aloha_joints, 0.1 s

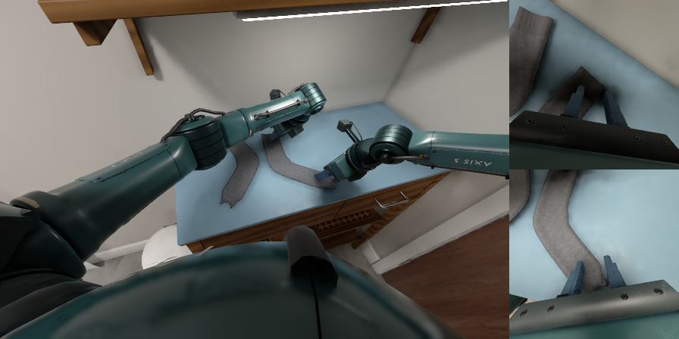R joints 95 42 -116 105 -103 39 -160, 498 -107 175, 31 37 -88, 76 -64 0, 36. L joints 72 -8 -72 39 35 -90 94, 634 49 175, 31 36 -88, 76 -65 1, 36. Torso joints 332. Base. Head 12 50. Camera 103 16 614, 63 14 -76, 21 -98 0
[1.257, -0.132, -1.265, 0.676, 0.612, -1.565, 1.643, 0.33, 1.651, 0.726, -2.027, 1.838, -1.803, 0.685, -2.791, 0.33, 0.332, 0.000, 0.000, 0.000, 0.211, 0.869]

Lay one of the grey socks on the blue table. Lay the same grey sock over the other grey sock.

[1.252, -0.135, -1.264, 0.664, 0.615, -1.553, 1.640, 0.33, 1.645, 0.719, -2.030, 1.830, -1.804, 0.685, -2.790, 0.33, 0.331, 0.000, 0.000, 0.000, 0.209, 0.868]
